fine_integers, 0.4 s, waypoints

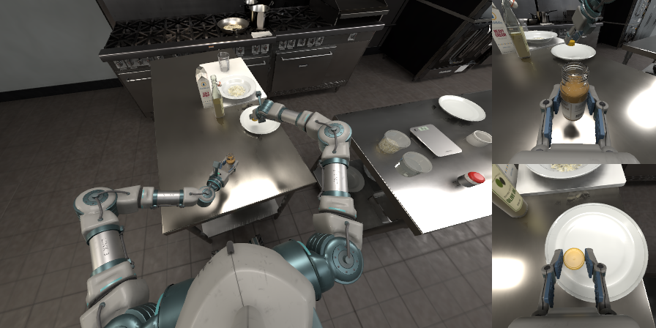R 759 -306 94, 67 -1 -74, -3 -100 -2, 38. L 504 -91 89, 71 -66 -22, -68 -73 0, 41. Base. Head -18 58. Camera 77 -25 751, 50 -17 -85, -31 -95 0
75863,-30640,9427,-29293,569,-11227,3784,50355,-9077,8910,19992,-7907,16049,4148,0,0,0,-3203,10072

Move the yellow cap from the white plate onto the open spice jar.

66775,-19165,17081,-28047,-3870,-10673,2707,51214,-6471,8966,20137,-7575,16265,2986,-11,-1,-2,-3202,10072
